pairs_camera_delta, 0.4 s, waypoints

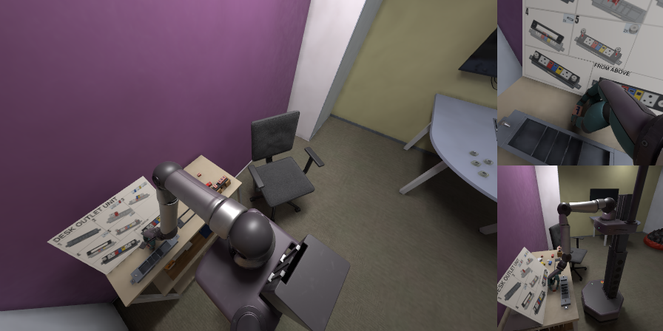R -538 432 893, -32 85 42, -80 -48 36, 10, tips 16 28 124, 15 62 125, 7 44 70, -10 40 62, -21 39 56. Base. Camera 1776, 0 -60 -80

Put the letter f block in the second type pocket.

position x=+0 y=-2 z=-3 grip=-10 thumb thumb_x=+1 thumb_y=+15 thumb_z=-4 index index_x=+2 index_y=-13 index_z=-4 middle middle_x=+0 middle_y=+0 middle_z=-4 ring ring_x=+0 ring_y=+0 ring_z=-4 little little_x=+0 little_y=+1 little_z=-3
